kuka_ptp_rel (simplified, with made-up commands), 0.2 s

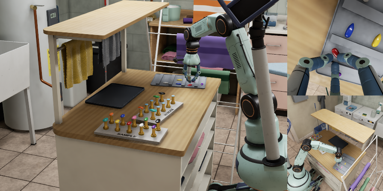R joints 47 13 94 10 65 41, 347 -336 889, 0 0 -100, -3 -100 0, 11, tips 0 -13 146, 12 6 147, -11 7 146. Torso joints 82. Base. Camera -60 1735 1600, 29 -89 -36, -95 -31 0

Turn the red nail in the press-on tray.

PTP_REL {A1 -0.19, A2 0.52, A3 0.93, A4 0.10, A5 -1.47, A6 -0.09}
GRIP(10.7)
